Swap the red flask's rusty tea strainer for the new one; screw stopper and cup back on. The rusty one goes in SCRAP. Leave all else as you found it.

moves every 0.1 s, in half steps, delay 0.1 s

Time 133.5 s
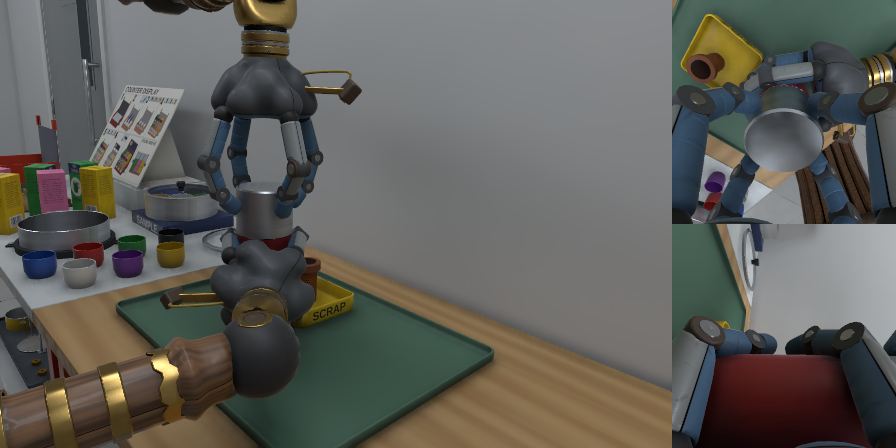C516 R478566433489500599569428507024t500477671i517499670m499520671r484501671e394563312 L479540419499600499561500421072t500546678i546500679m500455678r455500678e422460506

Rt497517491 L497498501500466500500t500501500i501500499m500498499r499500499
Rt497517491 L497498501500432500500t500504499i503500499m500497499r497500499e500504500
Rt497517491 L497498501500412500500r496500499
Rt497517491 L496498499500408500500t500502500r497500500e500504500
Rt497517491i480518489 L496500499500408500500i503500501m500498501r498500501
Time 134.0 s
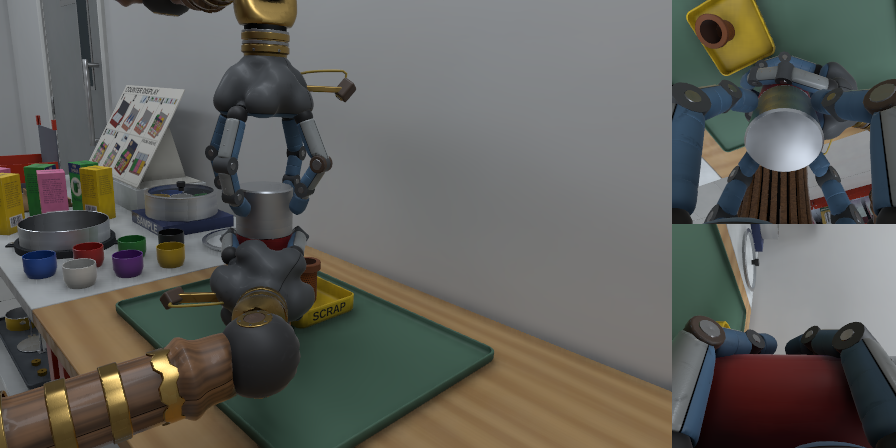C516 R478566433489500599569428507024t500477671i517499670m499520671r484501671e395564312 L479539419499600499593500463079t500550677i549500678m500451677r451500677e421461506

Rt497517491 L497500501502408501500t500501501m500497501r498500501e501504498
Rt497517491e507498498 L497498501500408500500t500502501i503500500r498500501e501500496
Rt497517491i479518488 L497498501500408500500i502500500m500498501
Rt497517491i479518487 L497498501500408500500r498500501e500504500
Rt497517491 L498498499500408500500m500499500
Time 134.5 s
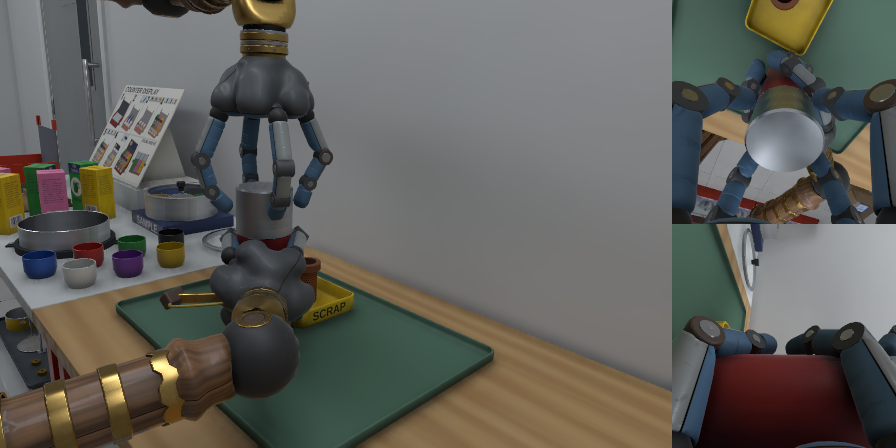C516 R478566433489500599569428507024t500477671i517499670m498520671r484501671e394564312 L479539419500600499587501549084t500552679i552500679m500448679r449500679e421462506

Rt497517491 L498500499499408502500t500501500r499500500
Rt497517491i480518488 L497500501499410502500e501508498
Rt497517491 L497498501502438501500
Rt497517491i480518489
Rt497517491m518483490
